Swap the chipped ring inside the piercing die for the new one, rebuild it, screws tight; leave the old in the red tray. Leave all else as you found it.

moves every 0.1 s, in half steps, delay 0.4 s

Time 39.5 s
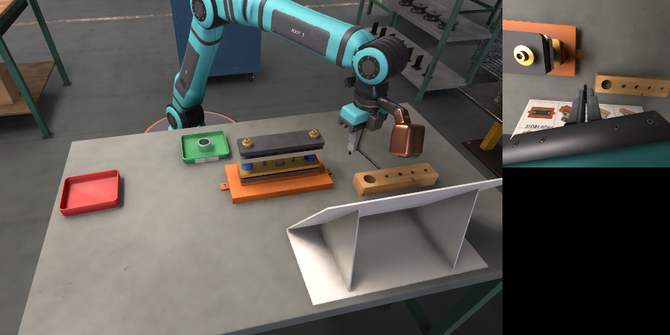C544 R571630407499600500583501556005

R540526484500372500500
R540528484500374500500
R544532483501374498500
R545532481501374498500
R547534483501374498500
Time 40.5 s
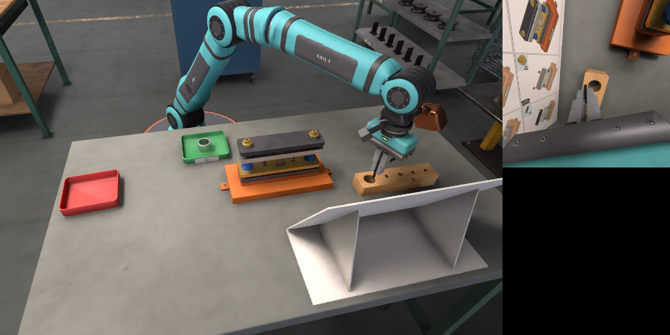C544 R587643400500600500435500576005

R529548488500396500500
R523552491500426500500
R514548496
R506530500499482502500
hold
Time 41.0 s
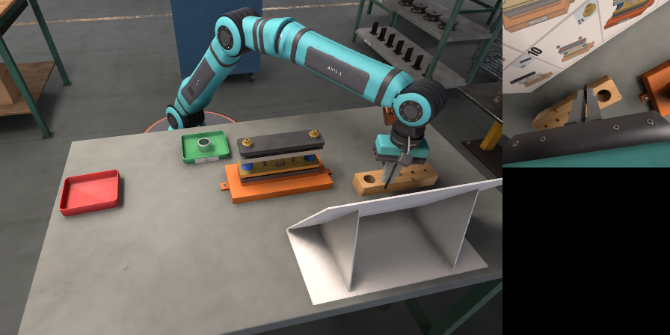C544 R594649397500600500400500505005

R499504502500496500500
R499502502
hold
hold
R499498502497500500521
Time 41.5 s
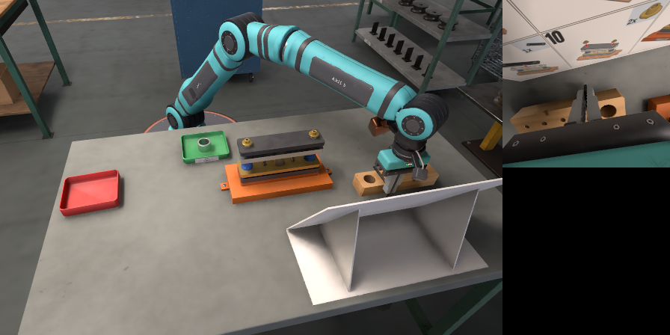C544 R597656396500600500402500480005

hold
R499498502
hold
hold
hold
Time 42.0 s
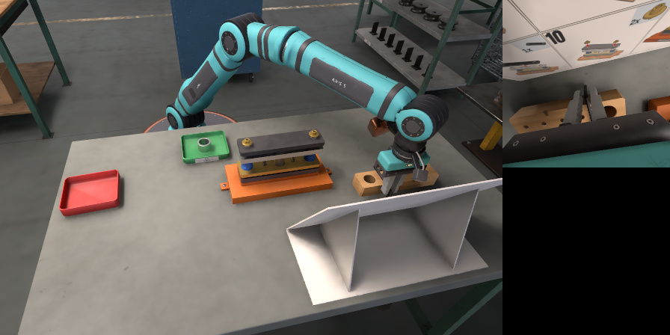C544 R597656396500600501402500479025

R497472503
R495448503500502500497
R486418507500518500500
R473404513500540500500
R455410522498570499500
R439424527498594499500
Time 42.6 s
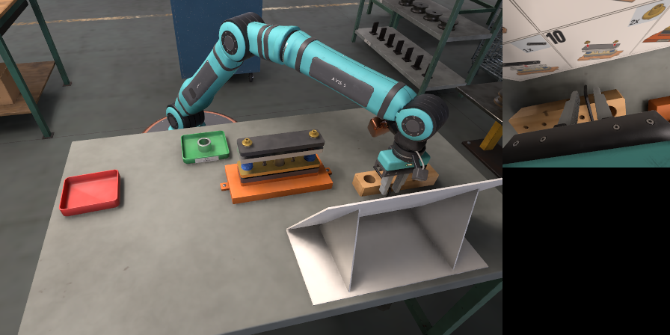C544 R597655396500600500402500479026

R428440530498612499500
R424448532501620498500
R423452534501624498500
R423452534501624498500
R423454534500624500500
